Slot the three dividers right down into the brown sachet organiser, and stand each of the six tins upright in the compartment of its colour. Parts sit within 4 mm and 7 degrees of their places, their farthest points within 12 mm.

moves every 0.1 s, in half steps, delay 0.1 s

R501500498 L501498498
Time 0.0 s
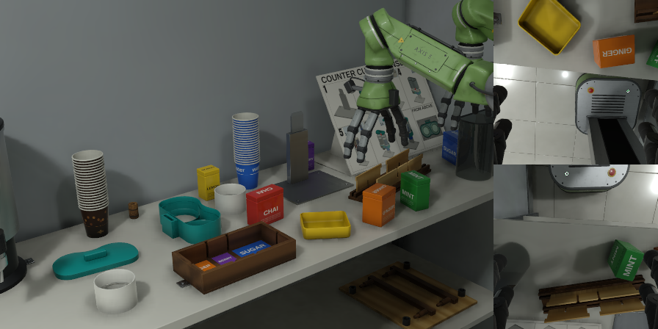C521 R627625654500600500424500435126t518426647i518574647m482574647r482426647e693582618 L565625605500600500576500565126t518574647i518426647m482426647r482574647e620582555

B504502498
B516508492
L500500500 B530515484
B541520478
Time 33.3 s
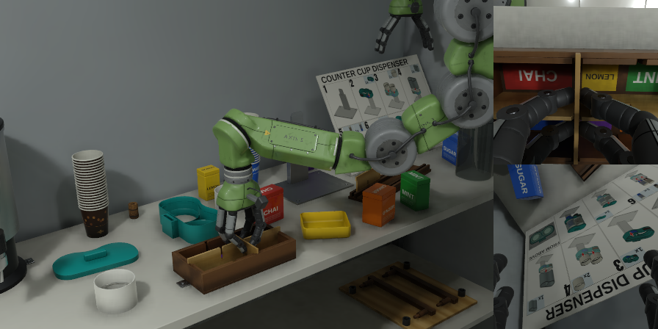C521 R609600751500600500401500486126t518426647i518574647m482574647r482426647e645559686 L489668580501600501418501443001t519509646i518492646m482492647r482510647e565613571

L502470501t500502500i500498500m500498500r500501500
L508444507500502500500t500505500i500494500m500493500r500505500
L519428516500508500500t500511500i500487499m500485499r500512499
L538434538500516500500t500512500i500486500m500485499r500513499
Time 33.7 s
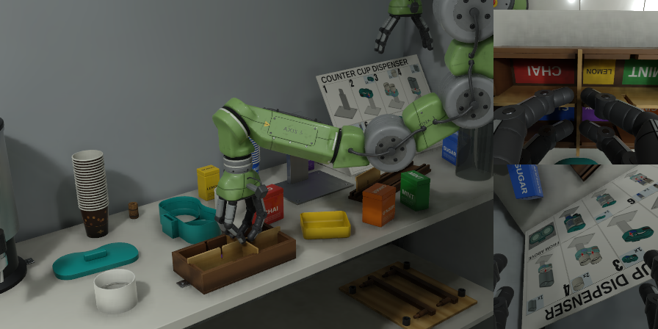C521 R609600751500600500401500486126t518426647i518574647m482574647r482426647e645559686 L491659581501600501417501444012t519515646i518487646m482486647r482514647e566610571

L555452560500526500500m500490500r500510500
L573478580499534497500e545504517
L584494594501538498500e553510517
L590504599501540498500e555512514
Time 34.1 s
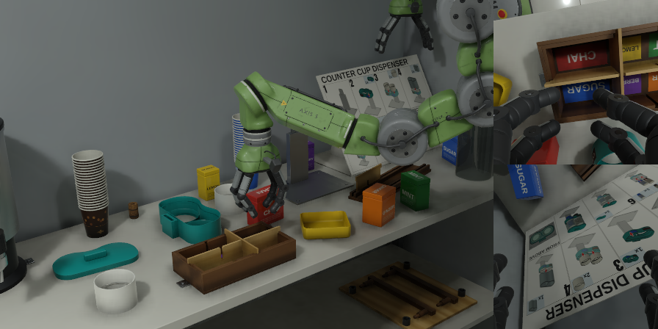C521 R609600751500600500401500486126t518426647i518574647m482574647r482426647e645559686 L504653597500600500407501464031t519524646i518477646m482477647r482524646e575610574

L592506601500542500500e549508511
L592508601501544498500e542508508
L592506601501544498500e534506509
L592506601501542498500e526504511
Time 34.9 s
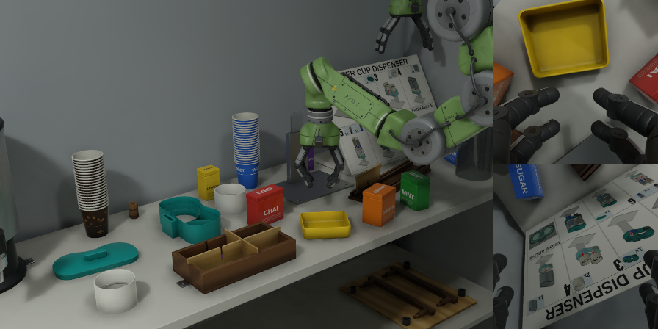C521 R609600751500600500401500486126t518426647i518574647m482574647r482426647e645559686 L541655638500600499402500522031t519524646i518476646m482477647r482524646e588612580

L591504602503542499500
L589506601503542499500
L590506599501542498500
L585506592501540498500
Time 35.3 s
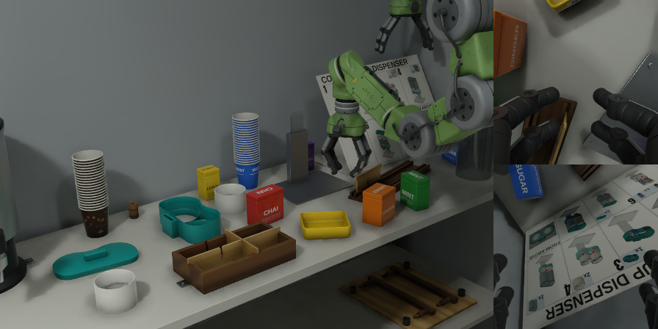C521 R609600751500600500401500486126t518426647i518574647m482574647r482426647e645559686 L559657658499600499413500550031t519524646i518476646m482476647r482524646e589612589

L575504581501534498500
L557502561501526498500
L538500538503516499500
L518500517503508499500
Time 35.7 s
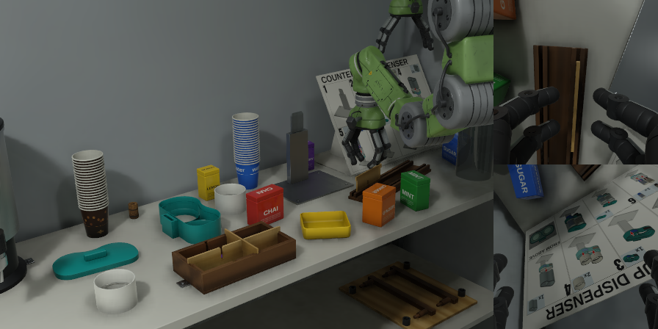C521 R609600751500600500401500486126t518426647i518574647m482574647r482426647e645559686 L571657672500600499424500565031t519524646i518476646m482477647r482524646e590610599

hold
hold
hold
hold
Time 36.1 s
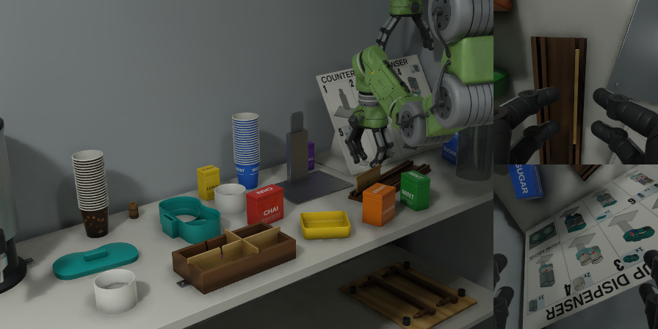C521 R609600751500600500401500486126t518426647i518574647m482574647r482426647e645559686 L572657672500600500425500566031t519524646i518476646m482477647r482524646e590611599

hold
hold
L499500497
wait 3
L499516497t500496500i500504500m500505500r500495500
L501532498
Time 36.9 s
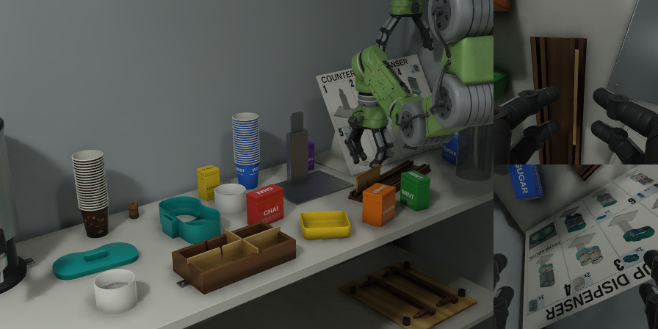C521 R609600751500600500401500486126t518426647i518574647m482574647r482426647e645559686 L572658672500600500425500566031t519524646i518476646m482477647r482524646e590611599

L502542497m500505500
L502538497t500496500i500504500m500505500r500495500
L500530496i500504500m500505500r500495500
L499516497t500497500i500504500m500505500
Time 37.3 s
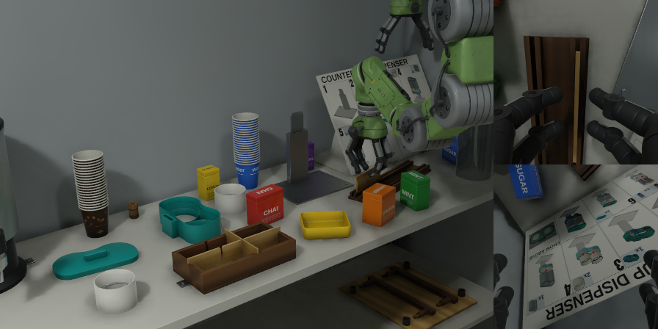C521 R609600751500600500401500486126t518426647i518574647m482574647r482426647e645559686 L572666672500600499425500566021t519518646i518481646m482483647r482518646e591614598

Lt500497501i500504500m500505500r500495500
Lt500497501i500504500m500505500r500495500
L501500498t500496500i500504500m500505500r500495500
Lt500495500i500504500m500505500r500495500
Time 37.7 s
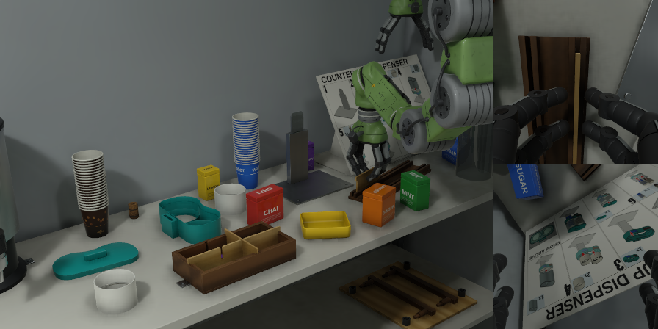C521 R609600751500600500401500486126t518426647i518574647m482574647r482426647e645559686 L572667672500600500425500566013t519515647i518486646m482488647r482513647e591614598

Lt500495500i500504500m500505500r500495500
Lt500495500i500504500m500505500r500495500
Lt500495500i500504501m500501500r500499500
Lt500495500i500504500r500500499
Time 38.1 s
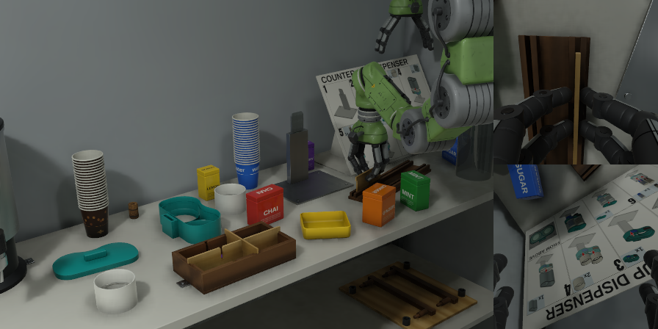C521 R609600751500600500401500486126t518426647i518574647m482574647r482426647e645559686 L572667672500600500425500566003t519509647i518490646m482492648r482509647e591614598

Lt500500499i500505500
L499500497t500493496i500510495m500513494r500488495
Lt500484491i500522487m500526486r500476488
L499498497t500475486i500532479m500535478r500466479
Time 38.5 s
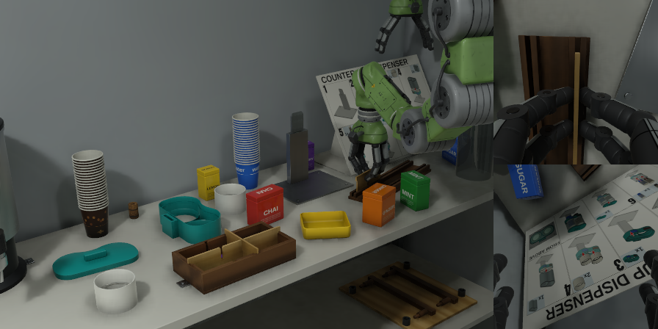C521 R609600751500600500401500486126t518426647i518574647m482574647r482426647e645559686 L572668672500600500425500566000t519508646i518493647m482493647r482508646e591614598

L501486498t500475486i500532479m500535477r500466479
L501470498t500476486
L499442497
L497418494
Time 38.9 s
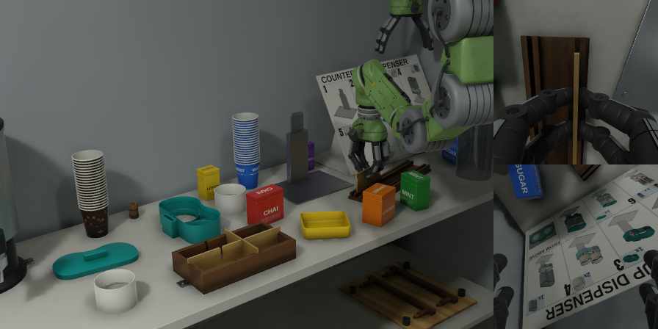C521 R609600751500600500401500486126t518426647i518574647m482574647r482426647e645559686 L572664672500600500425500566000t519506646i518493646m482493646r482507646e591612598

L483408481500494500500
L467416465498486499500
L448440442498478499500
L432466423498472499500
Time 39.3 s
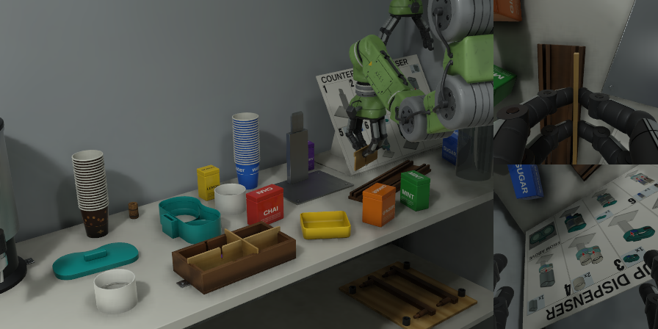C521 R610600751500600500401500486126t518426647i518574647m482574647r482426647e645559686 L567646668500600500421500561000t519506646i518493646m482493646r482507646e589605595

L418488410497468498500
L413498407497464498500
L414504405496464500500
L415506404496464500500
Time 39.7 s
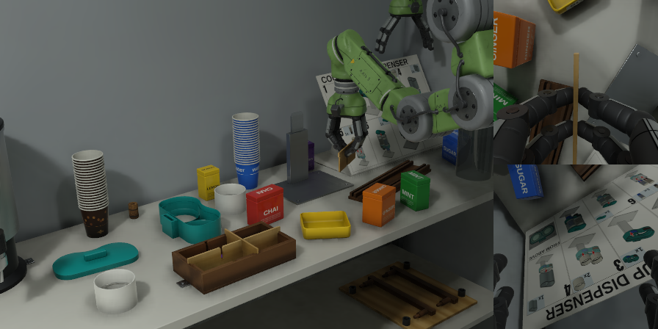C521 R609600751500600500401500486126t518426647i518574647m482574647r482426647e645559686 L551644650502600499409502541000t519506646i518493646m482493646r482507646e587604586

L414506405496464500500
L414506405495464501500
L413504404495464501500
Re499502502 L415504404496464502500e480482483
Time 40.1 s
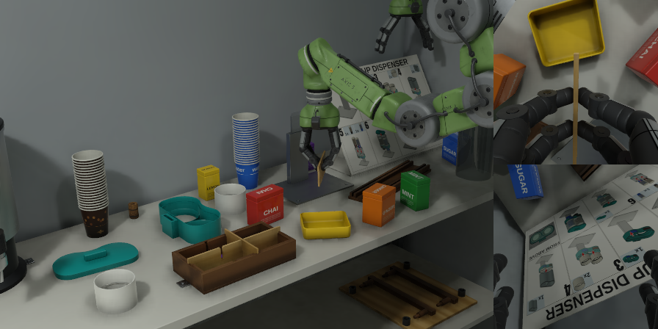C521 R609600751500600500401500486126t518426647i518574647m482574647r482426647e645559686 L533645631503600497401503517000t519506646i518493646m482493646r482507646e584604580

L415504404497464501500e472486488
L415506404496464502500e465494493
L414508405496464502500
L413504404495464501500
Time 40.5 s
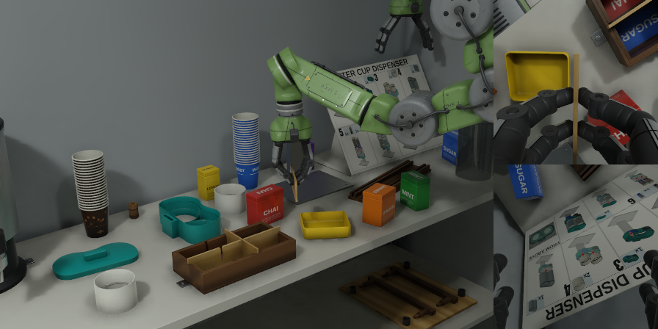C521 R609600751500600500401500486126t518426647i518574647m482574647r482426647e645559686 L515647612504600496400503491000t519506646i518493646m482493646r482507646e578602578

L414504405495464501500
L414504405496464502500
L414504405496464502500
L414506405495464504500
